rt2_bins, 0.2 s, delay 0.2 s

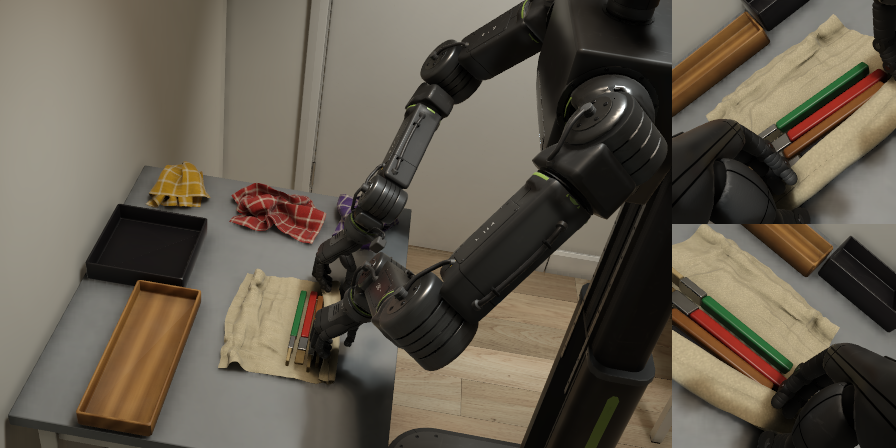R 388 -54 33, -21 11 -97, 98 6 -21, 20, tips 13 24 104, 18 56 105, 4 56 105, -11 56 102, -23 58 92. L 366 86 34, -20 -13 -97, -98 -6 20, 20, tips 13 -23 104, 18 -55 106, 4 -56 105, -10 -56 102, -23 -58 92. Base. Camera 336 1093 1111, 5 -78 -63, -98 -15 11

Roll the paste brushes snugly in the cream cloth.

0 126 128 125 128 128 128 191 128 128 128 128 128 128 128 128 128 128 128 128 128 128 128 126 128 125 128 128 128 191 128 128 128 128 128 128 128 128 128 128 128 128 128 128 128 128 128 128
